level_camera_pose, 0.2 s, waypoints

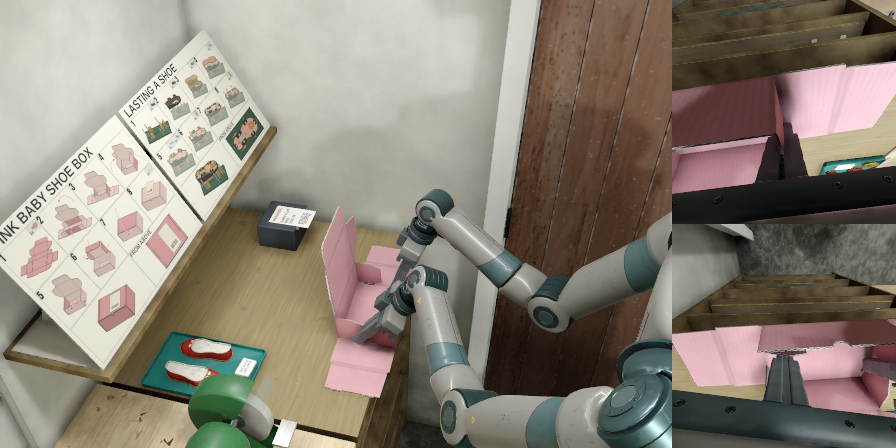R 108 1230 1280, -32 95 4, -41 -10 -91, 0. L 9 1259 1131, -58 80 15, -26 0 -97, 3. Base. Camera 2159, -2 63 78, 100 4 0
R527807570468595504459490409000 L502815533442580515474500403003 B500500500

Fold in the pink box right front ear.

R529807563467595497466485407000 L502818532443581515474500403000
